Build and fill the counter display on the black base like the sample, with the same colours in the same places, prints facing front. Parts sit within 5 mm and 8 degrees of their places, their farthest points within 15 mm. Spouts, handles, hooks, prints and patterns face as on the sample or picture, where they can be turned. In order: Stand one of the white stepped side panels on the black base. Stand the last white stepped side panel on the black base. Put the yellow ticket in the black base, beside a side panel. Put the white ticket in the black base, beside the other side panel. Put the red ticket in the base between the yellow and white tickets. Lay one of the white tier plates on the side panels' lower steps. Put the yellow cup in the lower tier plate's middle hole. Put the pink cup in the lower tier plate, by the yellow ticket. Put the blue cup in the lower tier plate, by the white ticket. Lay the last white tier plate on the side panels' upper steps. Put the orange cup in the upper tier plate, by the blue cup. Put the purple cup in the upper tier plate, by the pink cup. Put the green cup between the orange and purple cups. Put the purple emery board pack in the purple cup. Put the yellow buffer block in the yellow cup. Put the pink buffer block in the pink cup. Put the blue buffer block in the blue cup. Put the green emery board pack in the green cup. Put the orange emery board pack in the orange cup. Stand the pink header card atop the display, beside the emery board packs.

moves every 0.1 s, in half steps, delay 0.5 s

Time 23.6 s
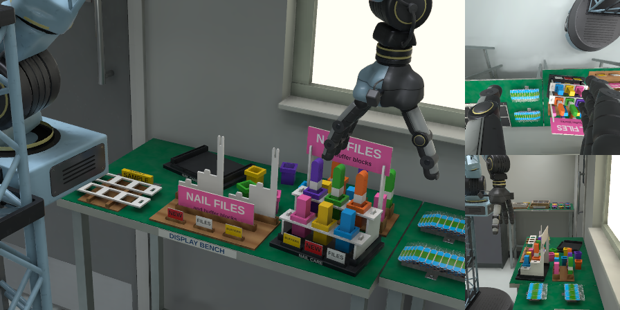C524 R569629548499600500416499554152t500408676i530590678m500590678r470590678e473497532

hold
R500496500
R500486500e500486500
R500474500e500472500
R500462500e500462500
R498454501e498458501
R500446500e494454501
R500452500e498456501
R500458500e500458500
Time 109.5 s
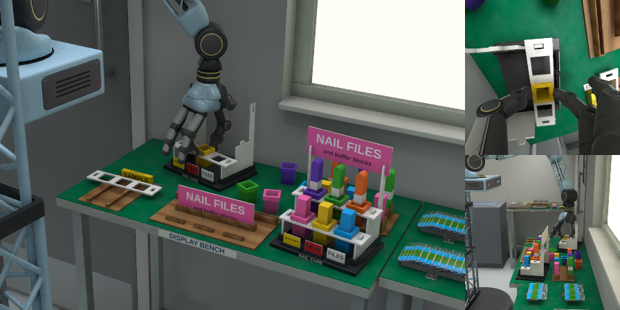C524 R486684683496600496423494437036t500470676i530594676m500529678r470600675e418524671

Rt500499500m500501500
Rt500499500m500501500
Rt500496500m500504500
R500498500t500493500i500513494m500506500r500510494
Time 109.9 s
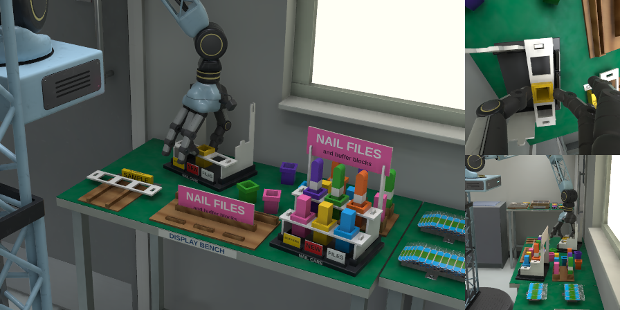C524 R486684683496600496423494437037t500469676i530594676m500530678r470599675e418524671

R500486500i500517491m500505500r500513492
R501470497500502500500t500496500i500517490m500502500r500514491
R506450484500508500500t500499500i500516489r500512491
R516440467503516501500i500514489r500510492
R531448442503526501500i500511492r500509492
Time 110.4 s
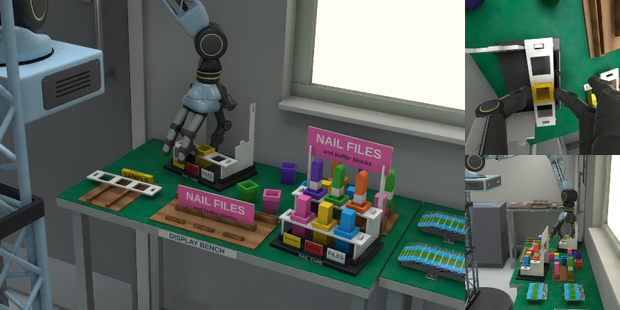C524 R486684683496600496423494437043t500467676i530595676m500533678r470600675e418524671

R543464421503532503500i500506495r500507494
R554478416503534503500
R564486418503534503500i500501499
R570496422501534502500
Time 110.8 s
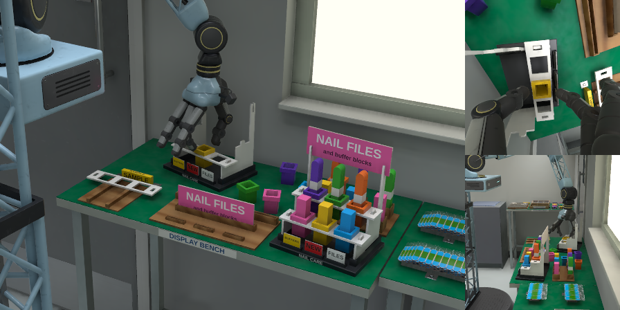C524 R487676681496600496420495440051t500462676i530616664m500536678r470616664e418516669

R574504425501534502500
R575512429503534501500
R575516429504534500500
R573524429504534500500
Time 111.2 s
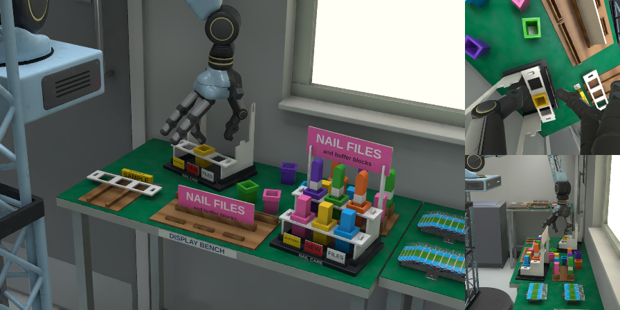C524 R497669664494600501408495460051t500462676i530624658m500536678r470624657e430509664

R568530432504532500500
R556538444502528499500
R541540459502524499500
R521536479502516499500
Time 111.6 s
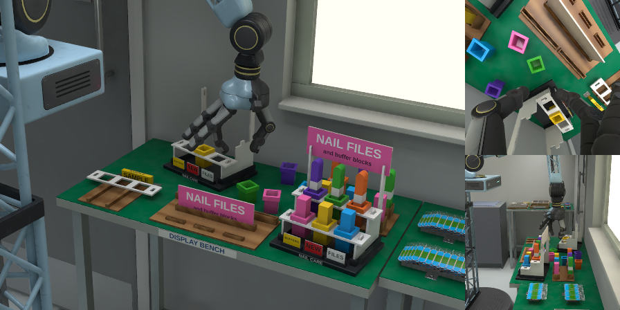C524 R512670648494600504401494485051t500462676i530624657m500536678r470625657e447512660

R507526492502508499500
R501514497e503512503
Re497504503
hold
